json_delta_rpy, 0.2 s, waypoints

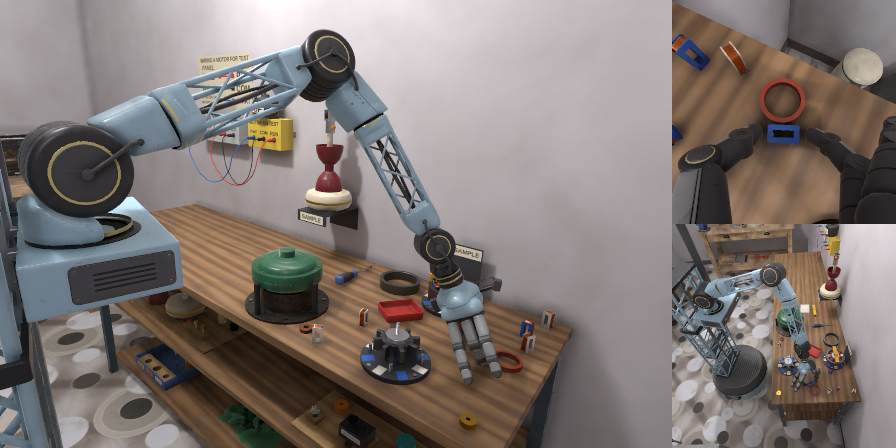R 800 -275 33, 29 -40 -87, -80 -60 1, 57, tips 0 -41 176, 30 124 157, 0 39 178, -30 124 157. Base. Camera 13 -741 583, 57 77 -29, 81 -59 3

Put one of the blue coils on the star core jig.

{"arm": {"position": {"x": 0.2, "y": -0.4, "z": -10.8}, "rotation": {"roll": -0.1, "pitch": 0.0, "yaw": 0.0}, "grip": 0.31, "thumb": {"thumb_x": 0.0, "thumb_y": 5.1, "thumb_z": 0.0}, "index": {"index_x": 0.0, "index_y": 0.5, "index_z": -0.1}, "middle": {"middle_x": 0.0, "middle_y": -5.1, "middle_z": 0.0}, "ring": {"ring_x": 0.0, "ring_y": 0.5, "ring_z": -0.1}}}
